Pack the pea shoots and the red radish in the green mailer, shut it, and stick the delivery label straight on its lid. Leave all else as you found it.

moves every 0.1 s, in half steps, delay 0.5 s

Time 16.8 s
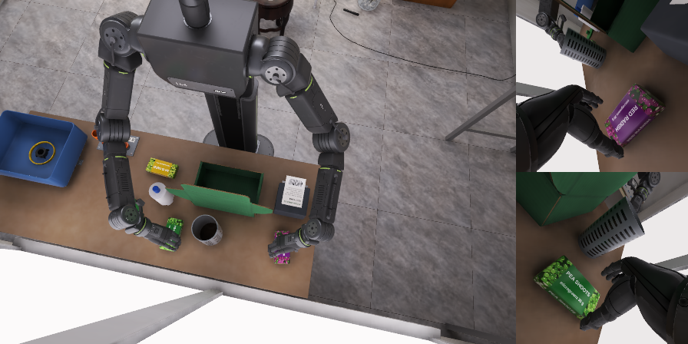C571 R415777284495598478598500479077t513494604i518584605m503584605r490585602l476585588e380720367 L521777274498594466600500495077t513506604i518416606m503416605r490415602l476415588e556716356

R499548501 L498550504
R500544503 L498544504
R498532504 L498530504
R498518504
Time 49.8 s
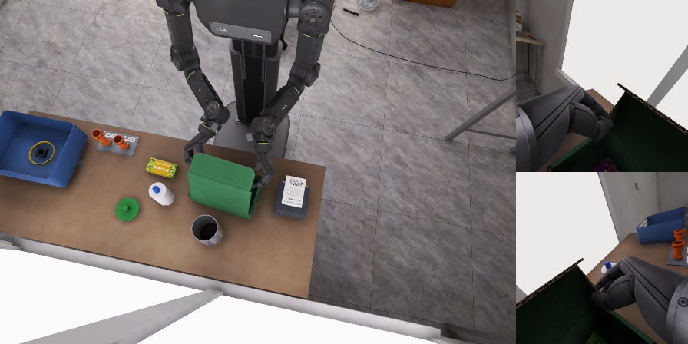C571 R444750345511546412401500488000t515533604i518547606m503544605r490548601l477541592e428736453 L495750328440547435426501568000t515467604i517453605m504456605r490456601l477458592e546736435

R502528509t501525488i498482491m501493496
R501516504 L498514504t501476488i499518491
hold
hold
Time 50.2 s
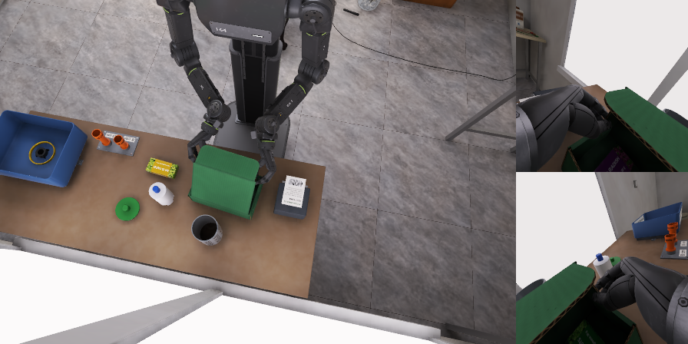C571 R444757350511546412401500487000t513532604i518545605m503543605r490548601l477541592e427736457 L497757333440546435427501568000t513467604i517453605m504456605r490456601l477458592e551735437

hold
hold
Rt501513495i500491496m499496498
Rt500499500i500499500m500499500
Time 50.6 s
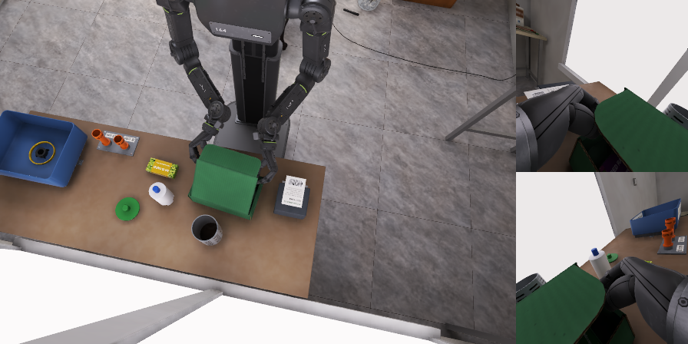C571 R444762352512546412401500487000t512532604i517544605m505544605r490548601l477541592e427736459 L498762334439547435427500569000t512468604i517455605m504457604r490456601l477458592e552735438

Ri500501500m500501500r500501500l500501500
Rt500499500i499502500m501502500r500502500l500502500
Rt500499500m501503500r500503500l500503500 Lt503476488m500505497
Rt500498500i500502500m501504500r500504500l500504500
Rt500492500i500510499m500510500r500509501l500512500
Rt500493500i501511499m499510500l500512500
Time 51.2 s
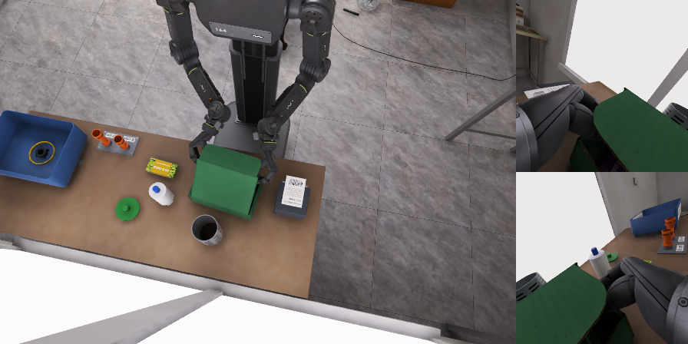C571 R444762352512546412401500486001t513530604i517545605m505544605r490548601l477541592e427736459 L498763334439547436427500569000t512468604i517455605m504457604r490456601l477458592e552735438

Ri501511499r500505501
Ri501507499m498503500r500501501l500507500
R504500516t500495500i500504500m499505500r500503500l500508500
R509500540t500490501i500506501m499510501r500509500l500511500
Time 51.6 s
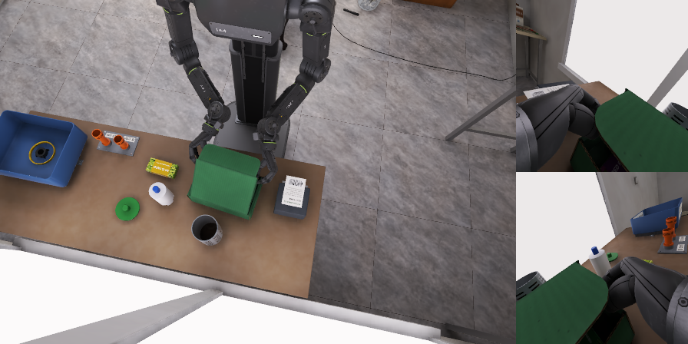C571 R444763352513547413401500486009t513527604i517550605m506549605r490553601l477547592e427736459 L498763334439547436427500569000t512468604i517456605m503457604r490456601l477458592e552735438

R500500562501496501500t500485500i500511501m500515500r500514500l500515500
R481498574504488504500t500483500i500515501m500517500r500517500l500516498
R454490569510478508500t500485500i500514500m500515500r500515500l500513497e414474563
R437478552514468512500t500490500e384462551
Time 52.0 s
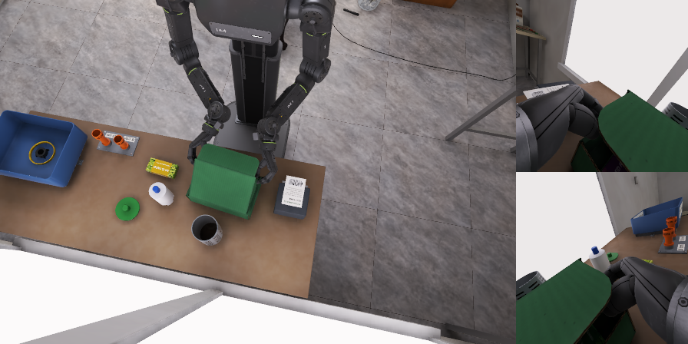C571 R444763352513547413401500486024t513522604i518561604m504557605r490558602l477559592e427736459 L498763334439547436428500569000t512468604i517456605m503457604r490456601l477458592e552735438

R438456530516460515500e371454528
R456434508518456516500e378452503
R476418492518454516500e388454478
R494410481519454515500e400456459
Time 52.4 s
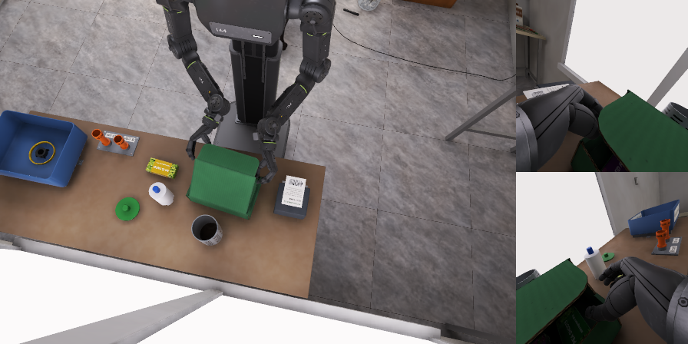C571 R443763362516549414402499481059t513504605i518576606m504576605r490576602l477577591e422734468 L498763334439547436428500569000t512468604i517456605m503457604r490456601l477458592e552735438

R508412476519454515500e411458443
R520418474519452515500
R531430472519452515500
R541444468519452518500 Lt504476488m500504498
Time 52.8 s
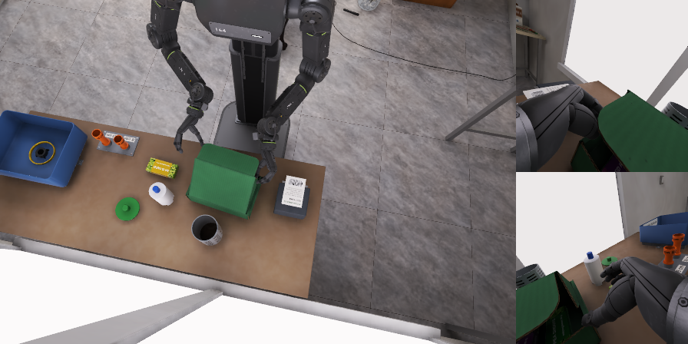C571 R435755365530558424409494460068t513499605i518580605m504580605r490580602l477580590e403727470 L498763334439547436428500569000t512468604i517456605m503457604r490456601l477458592e552735438

R554458464519452518500
R567470461519452515500
R577480457519454515500
R583488454519454515500
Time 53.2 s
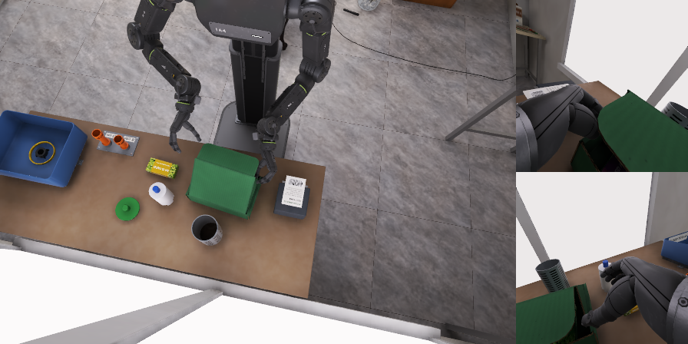C571 R437742361542568440422493438068t513499605i518580605m504580605r490580602l477580590e390721461 L498763334439547436428500569000t512468604i517456604m503457604r490456601l477458592e552735438

R587492453519454515500e526492387
R590494453519452515500
R590496453519452515500
R591498455519454515500
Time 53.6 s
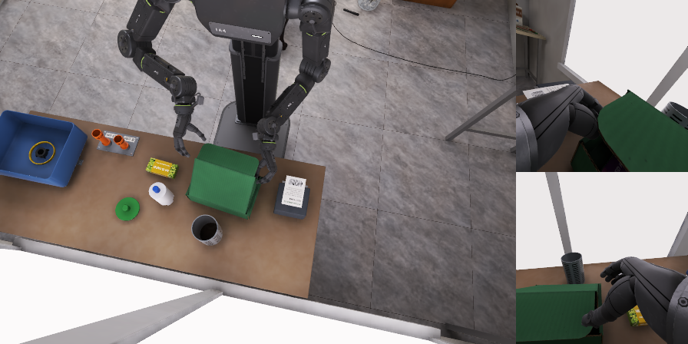C571 R447737356548578459441494420068t513499605i518580605m504580605r490580602l477580590e388719447 L498763334439547436428500569000t512468604i517456605m503457604r490456601l477458592e552735438

R586508457518458514500 Lt502488495i500509496m500502499
R578522464514466512500 Lt500501500i500501500m500501500
R561540472511476509500 Li500499500m500499500r500499500l500499500
R545554481505486506500 Lt500501500i500498500m500498500r500498500l500498500
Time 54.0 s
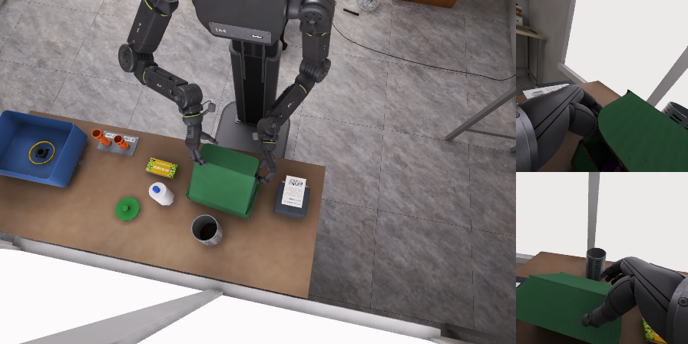C571 R460737349549585480463499407068t513499605i518580605m504580605r490580602l477580590e392718429 L498763334439547436428500569000t512468604i517456605m503457604r490456601l477458592e552735438

R529550490 Lt500499500i500499500m500499500r500499500l500499500
R516534496 Lm500498500r500498500l500498500
Lt500506500i499493500m500491501r500493501l499492500
R501506501 Lt500510500i500488500m500488501r500490501l500486500
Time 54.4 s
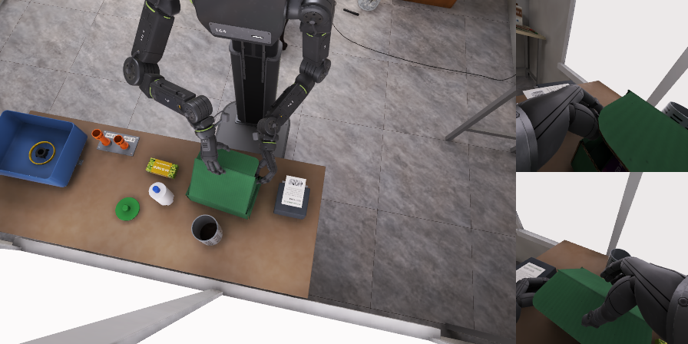C571 R472740343545589497482506402068t513499605i518580605m504580605r490580602l477580590e400716416 L498763334439547436428500569001t512470604i517455605m503457604r490456601l477458592e553735438

Lt500509500r499490501
Lt500504500i501495500
Ll500496500
Lt500499500m501499500
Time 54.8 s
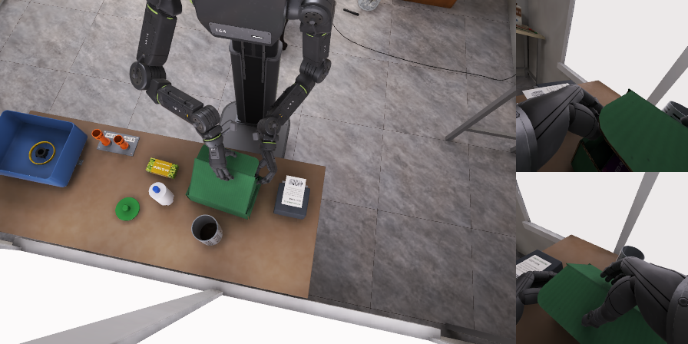C571 R476746342544590500485507401068t513499605i518580605m504580605r490580602l477580590e404718415 L498763334439547436428500569005t512471604i517453605m503454604r490453601l477455592e553735438

L505500514
L517502536
L535500550500502500500
L557500551502506496500
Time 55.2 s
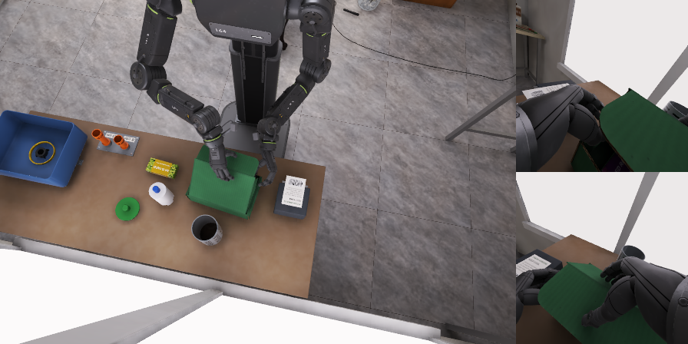C571 R476746342544590499485507401068t513499605i518580605m504580605r490580602l477580590e404718415 L498763334439547436428500569023t512479604i518443605m503444605r489443602l477442592e553735438

L574496525503516492500e596470504
L579494485505526485500e621460455
L561490445507534480500e622456402
L529490414508538476500e597454363
L501492397510542475500
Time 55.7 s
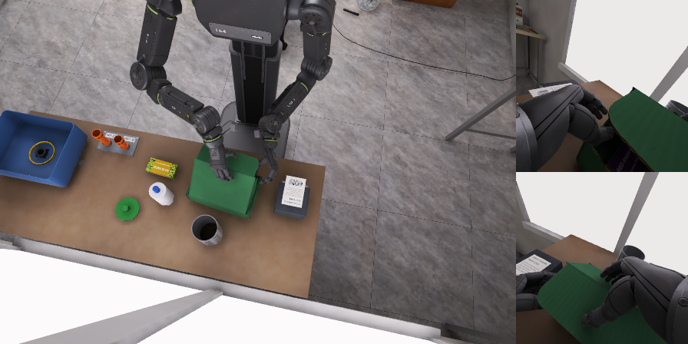C571 R476746342544590499485507401069t513498605i518580605m504580605r490580602l477580590e404718415 L501763339439547437428500570022t512478604i518443605m504443605r489443602l477441592e557734444

L483492389511542474500
L474492386511542474500
L471490385511542474500
L466492388511544474500
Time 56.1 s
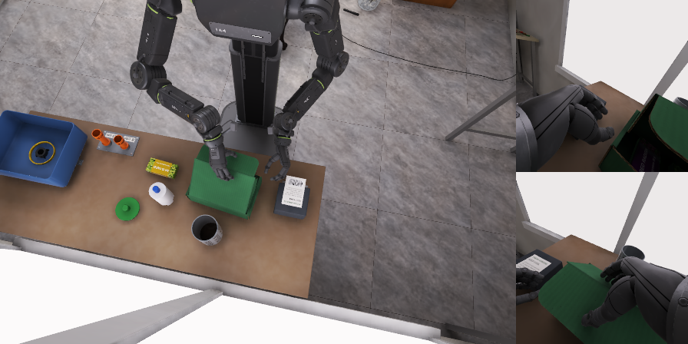C571 R476746342544590499485507401069t513498605i518580605m504580605r490580602l477580590e404718415 L511763337435554447438503579022t512478604i518443605m504443605r489443602l477441592e574728433

Rt499501500 L458496392511544474500
L447500397510544475500
L437506404508542473500
Rt500502500 L426510413508542473500
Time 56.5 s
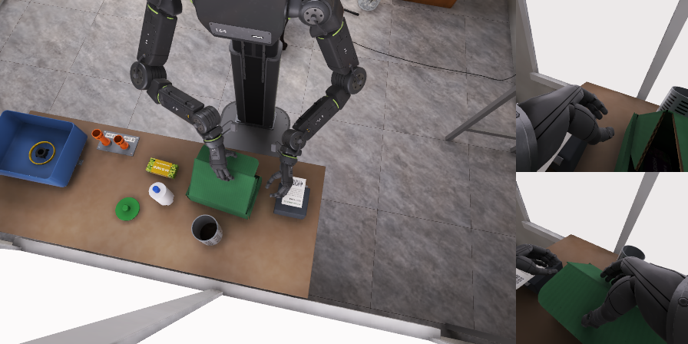C571 R476746342544590499485507401069t513498605i518580605m504580605r490580602l477580590e404718416 L508762320432565465458506591022t512478604i518443605m504443605r489443602l477441592e579720408

L420518424510540475500e380408371
L425522441507532478500e376424399
L436530466502522485500e390454435
L449536492499512490500e412490472
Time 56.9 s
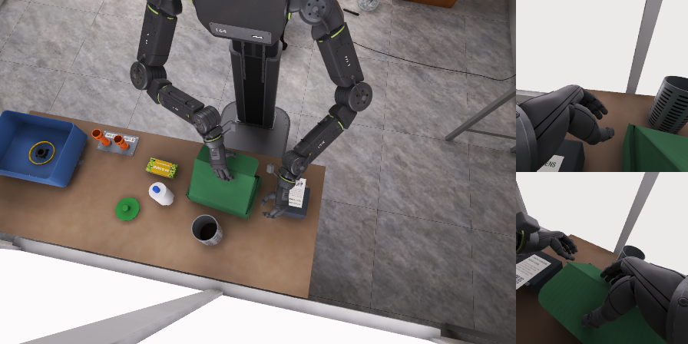C571 R476746342544590499485507401069t513498605i518580605m504580605r490580602l477580590e404718416 L502763306435574482479504598022t512478604i518443605m504443605r489443602l477441592e576712390

L455546514e432516497
L468540521
L479528519
hold
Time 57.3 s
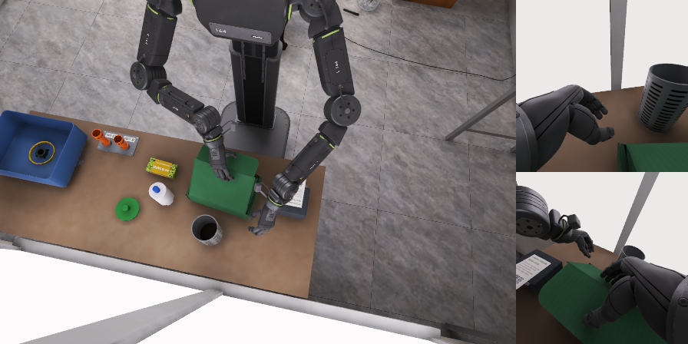C571 R476746342544590499485507401068t513499604i518580605m504580605r490580602l477580590e404718416 L489768294444583502503500600022t512478604i518443605m504443605r489443602l477441592e555697368

Rt499500500 L495504507
hold
hold
hold
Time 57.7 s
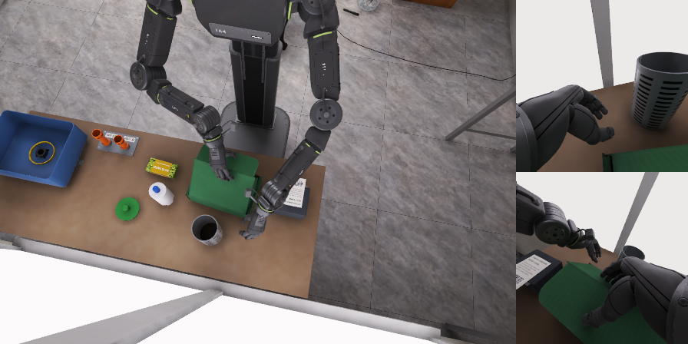C571 R476746342544590499485507401067t513500604i518580605m504580605r490580602l477580590e404718416 L483774294447585503507500600022t512478604i518443605m504443605r489443602l477441592e547700368

Rt499500500
hold
L500496506
hold
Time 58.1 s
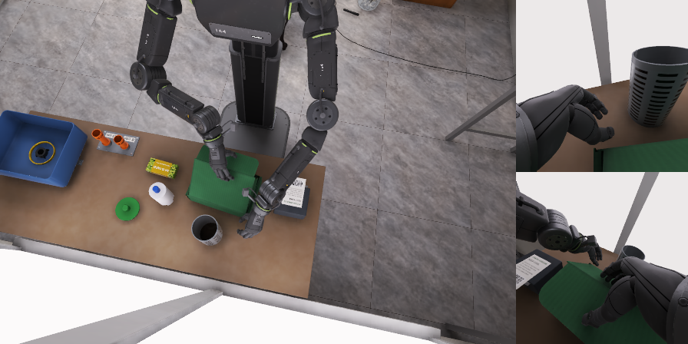C571 R476746342544590499485507401068t513499604i518580605m504580605r490580602l477580590e404718416 L482775295447585503506500600022t512478604i518443605m504443605r489443602l477441592e546700368

hold
L500496506
Rt499499500
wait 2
R491506505493500501500i500499500r500498500l500499500 L497498511
R484514509486500505500t500507501i500496501m500498500r500497500l500498501 L494498517
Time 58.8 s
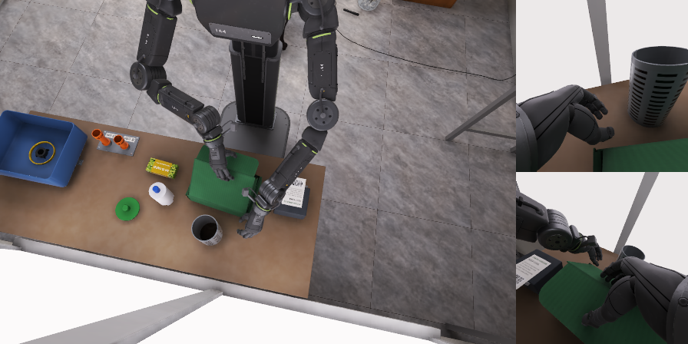C571 R476746342544590499485507401068t513499604i518580605m504580605r490580602l477580590e404718416 L482775295447585503506500600022t512478604i518443605m504443605r489443602l477441592e547700368

R484520512474500507500t501517501i500491501m500496500 L492498524
R490522512464500511500l500496502e490516536 L490496525
R495522510458500514500t499506500i500498500m500498500
R498522507454500515500t499501500i500499500m500498500l500495501
R500522506453500516500t499501499i499499499m500498500r500499500
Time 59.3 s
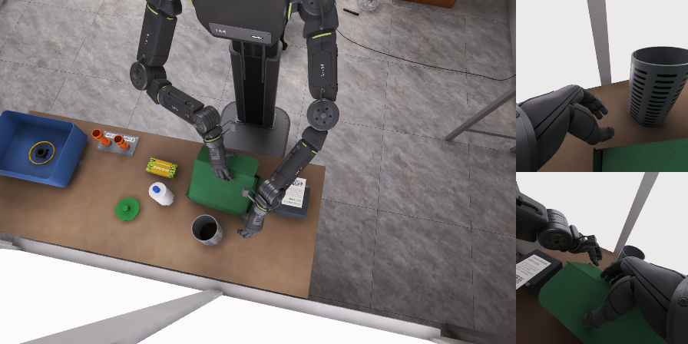C571 R476746342544590499485506401069t513498604i518580605m504580605r490580602l477580590e404718416 L482775295447585503506500600022t512478604i518443605m504443605r489443602l477441592e547700368

R501522504450500516500i500498500l500498500
R501520504450500516500t498503500i500498500m500497500r500499500l500498500 Lt500503500
R501520504450500516500t498504500i500498500m500497500r500499500l500497500 Lt500503501
R500520506454500515500l500498500 Lt500504501
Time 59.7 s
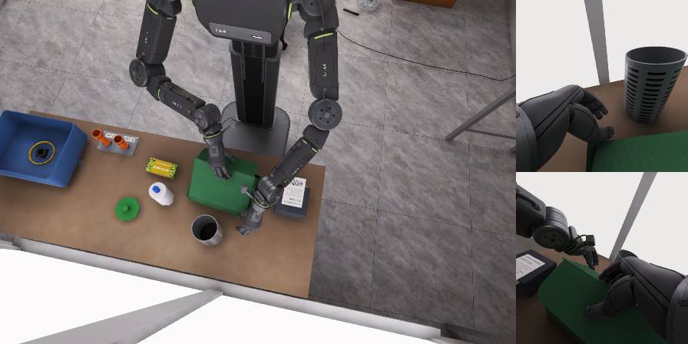C571 R474750343538591482485487402053t514509606i518573606m504577605r490578602l477576591e402721423 L481775298447585503506500600020t512476604i518443605m504443605r489443602l477441592e549703370

R501524507458500514500t498505499i500497499m500497499r500499500l500497500e525524545
R502524509461500514500e525522539 Lt500504501
R502526509463500512500i500498500m500498500r500499500e527520535 Lt500505500
R501528510461500514500 Lt500505500
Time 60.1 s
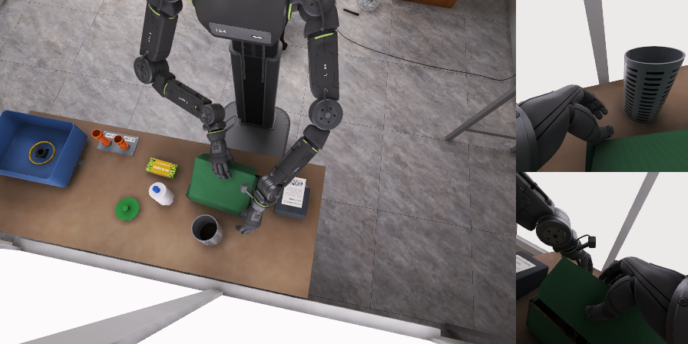C571 R473753342530586459487461409050t515509605i518571606m504574605r490577602l477572592e405726431 L481775298447585503507500600020t513476604i518443605m504443605r489443602l477441592e549703370

R502532511461500514500r500499500
R502534511465500513500 Lt500505501
R504534513471500510500r500499500 Lt500505501
R505530512
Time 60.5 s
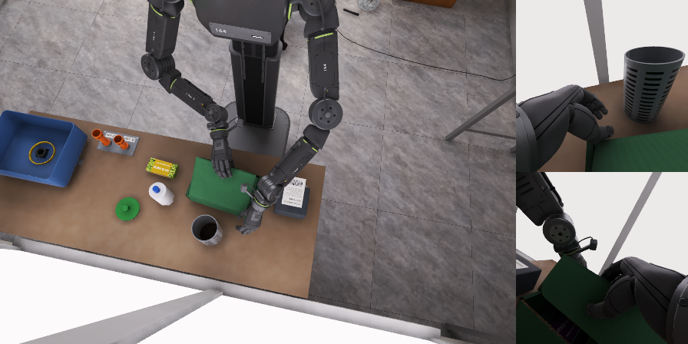C571 R473756342524577441491441420044t515513604i518569605m504571604r490576602l477569592e408730438 L481775298447585503506500600021t512477605i518443605m504443605r489443602l477441592e549703370

R502526511t499504500i500496500m500497500l500498500 Lt500505501
R496522517506500497500t500501500i500498500m500499500l500499500
R490516522520500492500t500499500i500501500m500501500r500501500l500501500 L501496501
R489510521535500487500t500499500m500503500r500502500l500503500 L519478491
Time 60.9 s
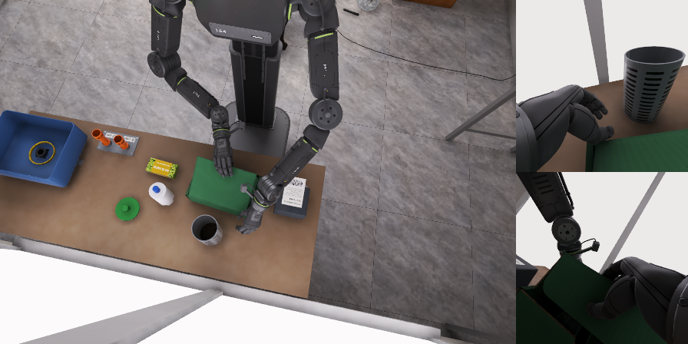C571 R473760344519566427495426433043t515514604i518569605m504570605r490575602l477568592e413732442 L481775298447585503506500600021t513477604i518443605m504443605r489443602l477441592e549703370

R494502517542500486500t499498500i500501500m500502500r500503500l500504500 L541454479t500503500
R499502514546500485500t499498500i500501500m500502500r500504500 L572428478t500499499
R504508513547498484500t500497500i500501500m500502500l500503500 L594416487501498501500t500497499e597436490
R505518514543498485500i499501500r500501500 L604418508508492506500t500496499
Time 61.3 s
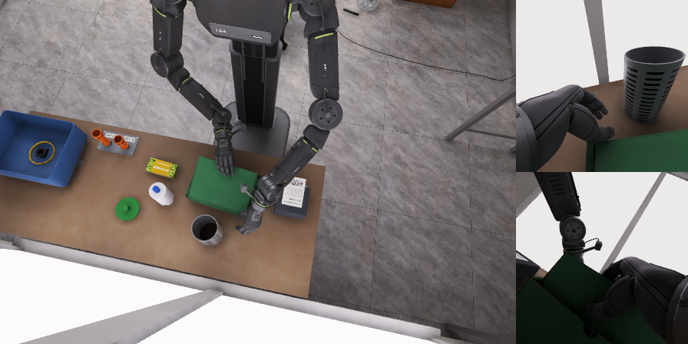C571 R474763345518562424496423436043t515514604i518569606m504569605r490575602l477567592e414732443 L481775298447585503507500600022t512478605i518443605m504443605r489443602l477441592e549703370

R505528514537498488500r500498500 L602432529515484513500
R504536513526500493500r500496500 L584454548525476521500
R502536509i500499500m500497500 L565474557529470525500
R503532506i500498500r500496500 L549486563533466527500
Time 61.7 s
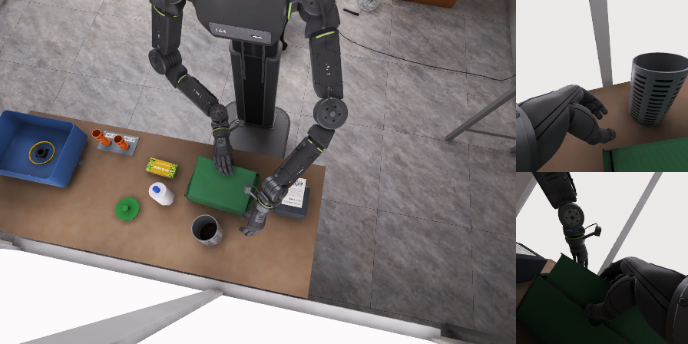C571 R473765348523575437491437422050t515511604i518573605m504575605r490577602l477571592e411732445 L485770296447585503506500600026t513482605i518443605m504443605r489443602l477441592e554699368

R501524504m500496500r500495500 L541494563533466527500
R500516503 L538496563531466528500
R500506503t498502500i500498500m499496500l500498500 L537498564531466528500
R499492501t498508500i500492500m499492500r500491500l500492500 L537498564530466527500
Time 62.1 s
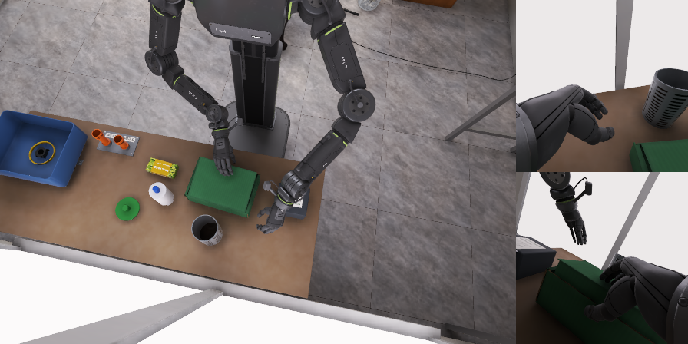C571 R474770351529584455488456411054t515509604i517574605m504578605r490578602l477573592e409731443 L502758299441581505498493600022t513478604i518443605m504443605r489443602l477441592e575691373

R499478501t498510500i500488500m499488500r500487500l500488500 L537498564531466526500
R499460501t499504500i500488500m500488500r500487500l500491500 L538500563530466527500
R499446501t499503500i500495500m500490500r499489500l500496500e477488486 L537500564531466528500
R492436500500496500500t500502500i500497500m500495500r500495500l500499500 L537500564531466528500
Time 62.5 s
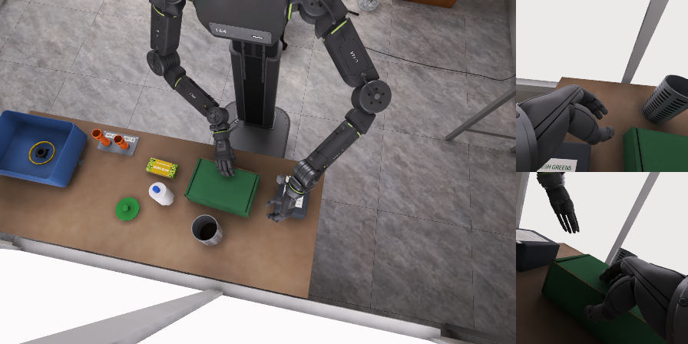C571 R474773351529585456488458410052t515509604i517573605m504575605r490577602l477573592e410731443 L508757307430572506484476596022t513478604i518443605m504443605r489443602l477441592e582692378

R485434495499492501500m500496500r500496500 L535498563531468528500
R471438486500486503500t500503500i500496500m500499500 L534500564533468527500
R461448478498482504500t501512497i500493498m500497499r500499500 L534500564531468526500
R452460471498478507500t500501500i501500500m500499500 L535502565533466527500
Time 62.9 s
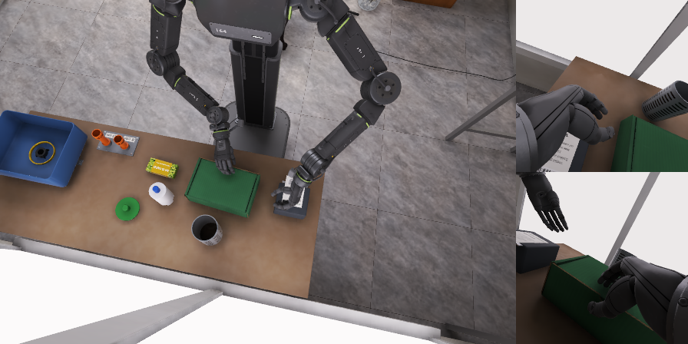C571 R474771351529585456488458410033t513517604i517562605m503565605r490565602l477562592e410731443 L514757316420560502471458586022t513478604i518443605m504443605r489443602l477441592e590692386

R449472465498476507500 L534502564530466527500
R448480461498474507500i500504501m500501500 L535506563531466528500
R447486459498474507500m500501500 L535510563530466527500
R445490458498474507500 L534516561531466528500
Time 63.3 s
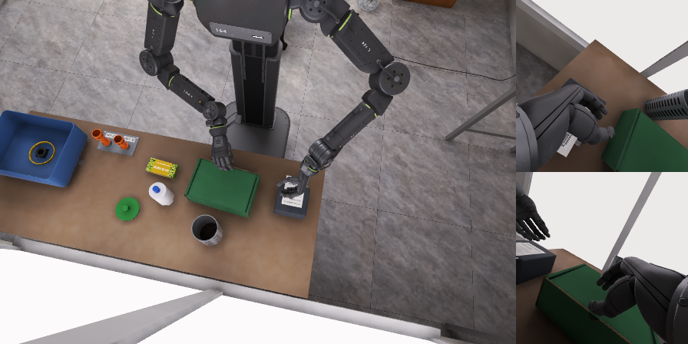C571 R471760350530585458492458410026t513520604i517558605m503559605r490559602l477561592e401727439 L520756327411546495464437569022t513478604i518443605m504443605r489443602l477441592e599689395

R445492458498474507500 L533520562530466527500
R447494456498476507500 L531524561531466528500
R448498458498476507500 L531528558531466526500
R451500461500478506500 L529530549531466526500
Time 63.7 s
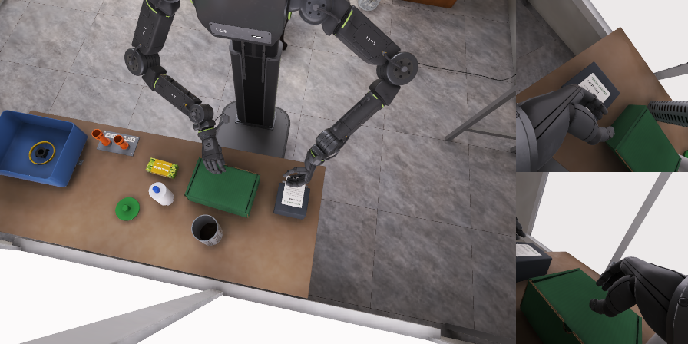C571 R465756345532586461504457410024t513521604i518558605m503558605r490559602l477561592e394721434 L525756335408536486463424553022t513478604i518443605m504443605r489443602l477441592e603687400

R456502464500480506500 L526534541531466526500
R463500471500484506500 L518536529530468527500e496490484
R473500479498488504500 L515536519529470525500e486484458
R482500486 L513538505527470524500e479480435
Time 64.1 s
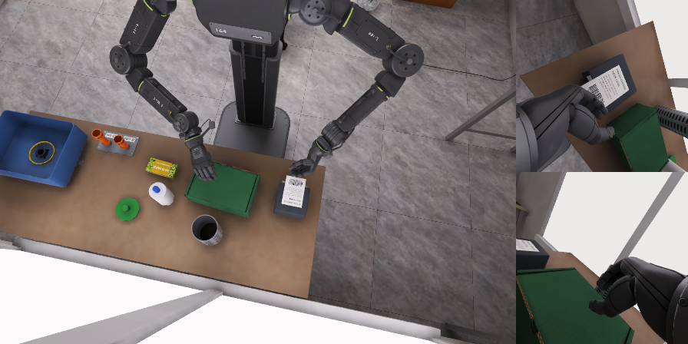C571 R457755339534587464518457412026t513520604i517558605m503559605r490559602l477561592e386712428 L531759343407525474467411532022t513478604i518443605m504443605r489443602l477441592e607684406

L512542495529470523500e472488431
R494500497500498500500 L508542488527470521500e465492426
L502540487526474520500e453490413
L503528486518482514500e454486420
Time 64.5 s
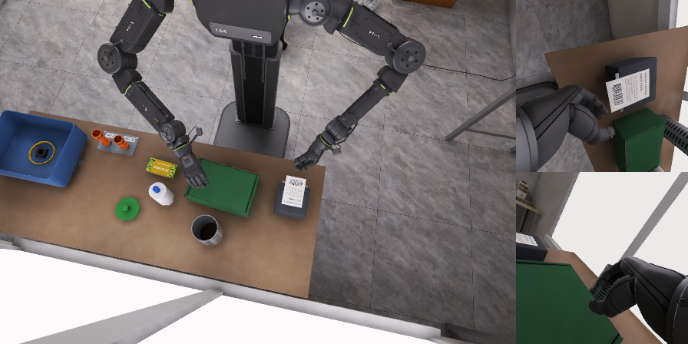C571 R450756332534588468530458415026t513520604i517558605m503559605r490559602l477561592e382702420 L535765350410516459479403508022t513478604i518443605m504443605r489443602l477441592e607682406

L506516489e466486442
Le483492472
L503502500501498499500
hold
